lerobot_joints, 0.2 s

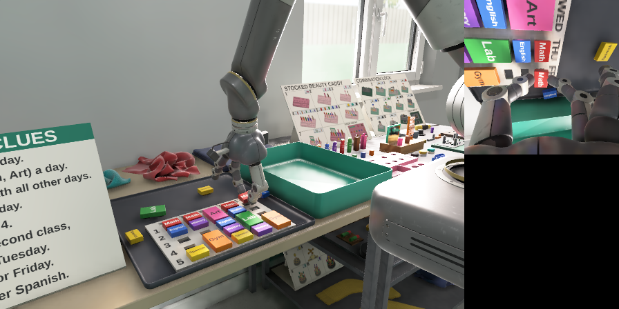R joints -46 30 -33 122 7 31 0, 530 100 52, 15 -12 -98, 99 -6 16, 24, tips 0 -26 176, 30 111 167, 0 22 178, -30 114 166. Torso joints 721. Base. Camera -83 562 387, 79 -54 -29, -57 -82 -3
{"j1.pos": -45.5, "j2.pos": 30.3, "j3.pos": -32.6, "j4.pos": 121.7, "j5.pos": 7.1, "j6.pos": 30.8, "j7.pos": 0.4, "grip.pos": 16, "thumb_x.pos": 0.0, "thumb_y.pos": -26.2, "thumb_z.pos": 175.8, "index_x.pos": 30.3, "index_y.pos": 111.1, "index_z.pos": 167.2, "middle_x.pos": 0.0, "middle_y.pos": 21.6, "middle_z.pos": 177.9, "ring_x.pos": -30.3, "ring_y.pos": 113.8, "ring_z.pos": 166.0, "t1.pos": 721.4, "forward.pos": 0.0, "left.pos": 0.0, "turn_left.pos": 0.0}

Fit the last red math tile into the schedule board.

{"j1.pos": -44.8, "j2.pos": 31.0, "j3.pos": -31.7, "j4.pos": 121.9, "j5.pos": 8.1, "j6.pos": 29.6, "j7.pos": 0.2, "grip.pos": 7, "thumb_x.pos": 0.0, "thumb_y.pos": -23.5, "thumb_z.pos": 175.0, "index_x.pos": 30.3, "index_y.pos": 111.0, "index_z.pos": 167.3, "middle_x.pos": 0.0, "middle_y.pos": 17.8, "middle_z.pos": 176.6, "ring_x.pos": -30.3, "ring_y.pos": 113.8, "ring_z.pos": 166.1, "t1.pos": 721.5, "forward.pos": -0.1, "left.pos": 0.0, "turn_left.pos": 0.0}
